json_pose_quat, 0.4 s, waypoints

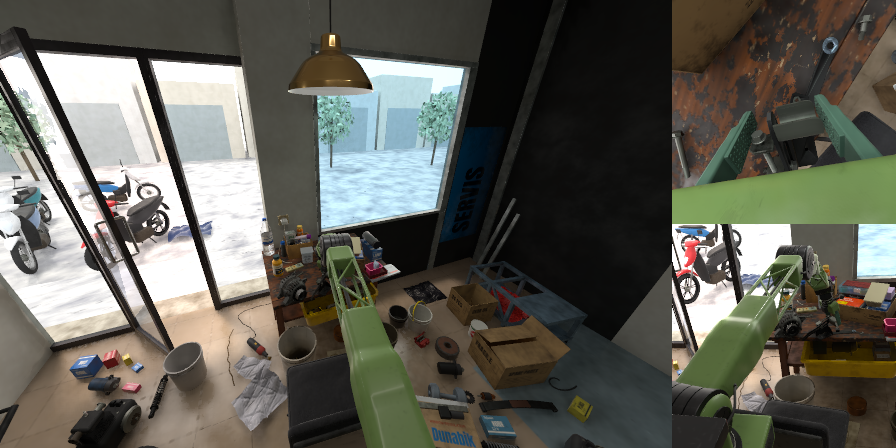R 1162 -246 63, 19 -22 -96, -76 -66 0, 77. Base. Camera 24 161 1019, 84 -34 -43, -37 -93 0
{"arm": {"position": [1.162, -0.246, 0.063], "rotation": [0.063, 0.900, -0.410, 0.134], "gripper": 0.077}, "base": [0.000, 0.000, 0.000]}

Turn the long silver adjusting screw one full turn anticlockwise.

{"arm": {"position": [1.162, -0.245, 0.059], "rotation": [0.060, 0.899, -0.413, 0.136], "gripper": 0.092}}
